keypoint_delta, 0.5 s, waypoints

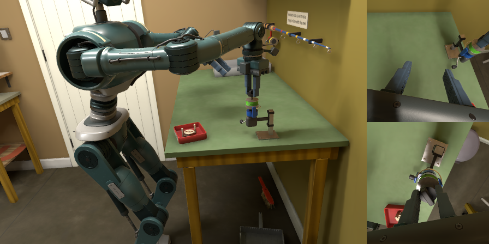R 216 320 925, -1 100 1, 50 1 -87, 28. L 149 280 1119, 65 71 -29, -40 0 -91, 57. Base. Camera 503, -4 41 91, 99 10 0

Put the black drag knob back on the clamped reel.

R500513500503500495497500505 L500500499500500501499499501 B500500500
